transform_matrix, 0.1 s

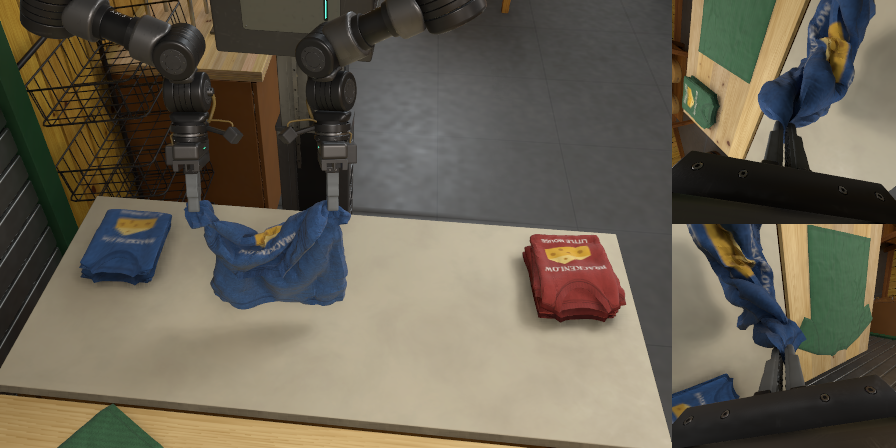R 559 -107 363, 47 7 -88, 87 14 48, 6. L 519 149 363, 47 7 -88, -85 -22 -47, 5. Base. Camera 1445 298 1205, -71 -11 -69, -15 99 0
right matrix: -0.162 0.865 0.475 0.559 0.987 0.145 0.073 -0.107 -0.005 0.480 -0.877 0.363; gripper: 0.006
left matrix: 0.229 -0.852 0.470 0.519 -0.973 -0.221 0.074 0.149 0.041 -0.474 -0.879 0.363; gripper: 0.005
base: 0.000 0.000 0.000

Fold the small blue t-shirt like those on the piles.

right matrix: -0.122 0.837 0.533 0.566 0.993 0.107 0.058 -0.098 -0.008 0.536 -0.844 0.387; gripper: 0.007
left matrix: 0.162 -0.830 0.533 0.535 -0.986 -0.151 0.064 0.166 0.027 -0.536 -0.844 0.388; gripper: 0.000
